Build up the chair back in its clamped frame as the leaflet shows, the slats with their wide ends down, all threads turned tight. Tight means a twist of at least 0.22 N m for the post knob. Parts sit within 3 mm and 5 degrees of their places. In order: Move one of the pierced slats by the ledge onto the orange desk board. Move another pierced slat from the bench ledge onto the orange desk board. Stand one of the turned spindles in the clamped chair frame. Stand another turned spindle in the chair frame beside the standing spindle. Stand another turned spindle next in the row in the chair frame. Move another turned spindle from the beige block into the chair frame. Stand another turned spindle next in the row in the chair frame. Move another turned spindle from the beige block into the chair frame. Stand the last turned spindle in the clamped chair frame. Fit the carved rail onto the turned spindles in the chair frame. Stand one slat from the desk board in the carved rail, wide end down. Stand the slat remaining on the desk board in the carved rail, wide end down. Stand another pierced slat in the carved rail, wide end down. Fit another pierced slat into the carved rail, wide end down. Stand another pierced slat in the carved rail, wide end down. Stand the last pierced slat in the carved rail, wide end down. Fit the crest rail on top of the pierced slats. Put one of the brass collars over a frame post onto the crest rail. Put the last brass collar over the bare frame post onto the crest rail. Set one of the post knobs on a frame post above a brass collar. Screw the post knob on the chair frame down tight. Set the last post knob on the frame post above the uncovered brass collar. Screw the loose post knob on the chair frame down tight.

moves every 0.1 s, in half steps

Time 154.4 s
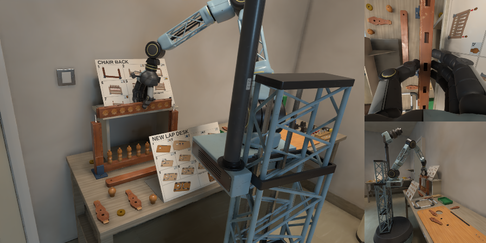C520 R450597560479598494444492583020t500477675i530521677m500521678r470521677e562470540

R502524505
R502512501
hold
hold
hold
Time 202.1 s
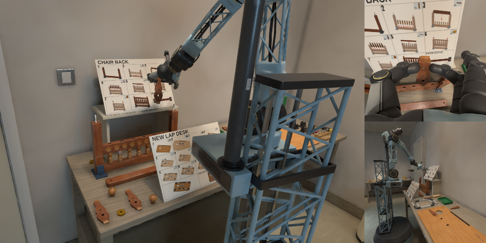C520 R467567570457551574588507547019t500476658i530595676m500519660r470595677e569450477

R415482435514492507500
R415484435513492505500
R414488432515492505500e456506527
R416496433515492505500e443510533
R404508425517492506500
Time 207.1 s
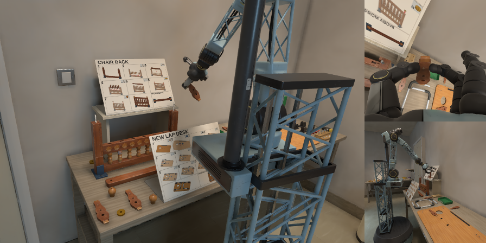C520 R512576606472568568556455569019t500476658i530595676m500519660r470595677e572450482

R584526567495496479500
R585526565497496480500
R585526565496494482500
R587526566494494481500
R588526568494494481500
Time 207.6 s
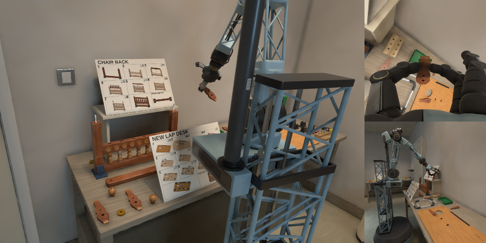C520 R535583624481576563543449574019t500476658i530595676m500519660r470595677e571452496

R583526564494494481500
R586526563494494481500
R586526563496494482500
R586528561496494482500
R588530557494492481500
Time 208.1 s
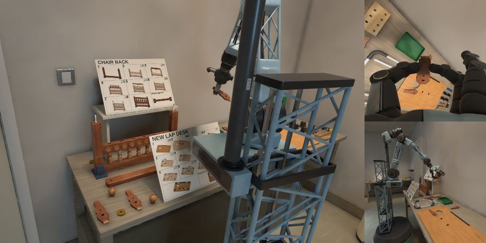C520 R559590641491581557528447580019t500476658i530595676m500519660r470595677e571456512

R590532552494492481500
R592536546496490482500
R593540538495490483500
R593544532495490483500
R592546527495488483500
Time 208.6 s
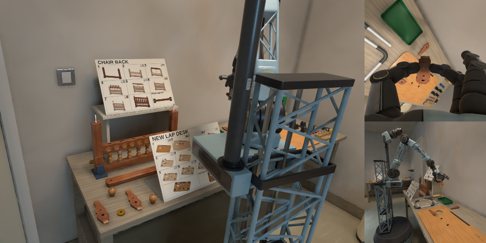C520 R584602652499585552511448585019t500476658i530595676m500519660r470595677e578463529

R592548521495488485500
R593550513494488487500
R593552506497488486500
R593556502497486486500
R592556499496486488500
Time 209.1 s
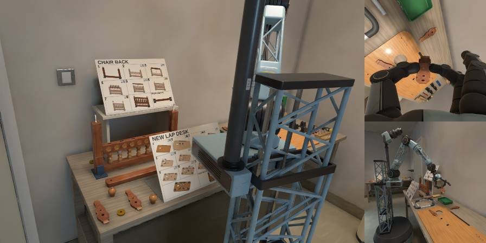C520 R610616654504588548493452588019t500476658i530595676m500519660r470595677e592471541

R594558500495488490500
R592558497495488490500
R590556499494486487500
R592556497494486487500
R592556499495486490500
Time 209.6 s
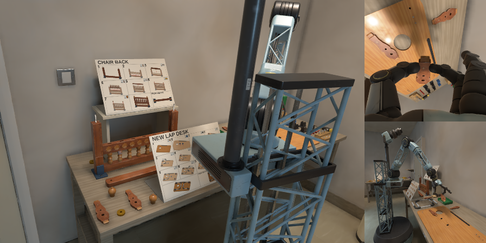C520 R635632654508590543477459588019t500476658i530595676m500519660r470595677e609481549

R592556497495486490500
R592556497496486488500
R590558499496486488500
R592558497495486490500
R594558498493486489500
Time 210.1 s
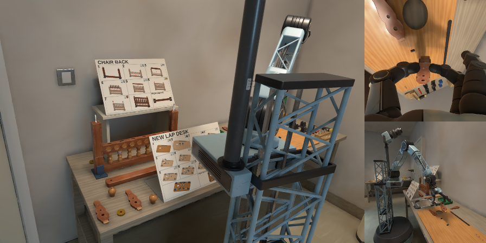C520 R661649653510591540461467586019t500476658i530595676m500519660r470595677e627494555

R592556499493486489500
R590556499495486490500
R592556497495486490500
R592556497495486490500
R584552498495488490500
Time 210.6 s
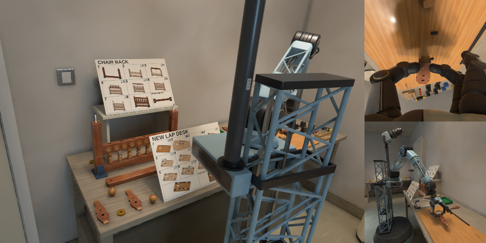C520 R686664653514592536447477581019t500476658i530595676m500519660r470595677e643511558

R577548498495488492500
R566540499496490492500
R557534502498492495500
R536532500498496495500
R517532500
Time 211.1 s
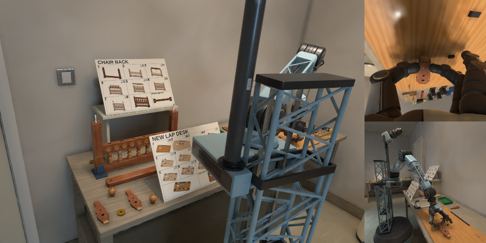C520 R701675653516593533440483578019t500476658i530595676m500519660r470595677e653524559

R502524501501500498500
hold
hold
hold
hold
hold
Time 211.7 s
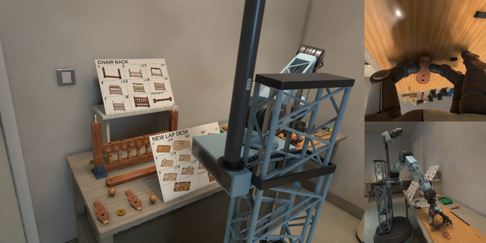C520 R701677653516593533440483578019t500476658i530595676m500519660r470595677e653527560

R500500500
R500504500
R500506500
R498506499
R498506499
R500506500
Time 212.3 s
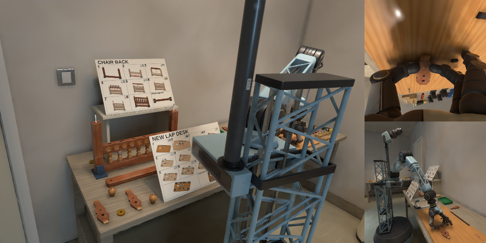C520 R701678653516593533440483578019t500476658i530595676m500519660r470595677e653527561

R500500500
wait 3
Rm500474483
hold
Rt500513493m500478487
Rt500505498m500491496
Rt500499500m500500501
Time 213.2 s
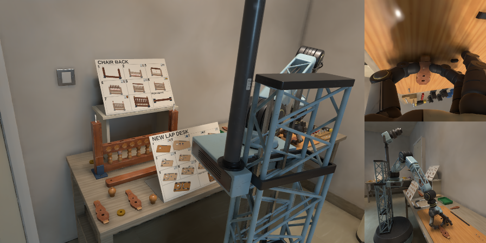C520 R701678653516593533440483578019t500476658i530595676m500519661r470595677e653527561

Rm500501500
R500500500500498500500t500499500
Rt500498500m500502499
R500496500500500500500t500496500m500503500
R500480500t500494500i500508496m500507500r500509496
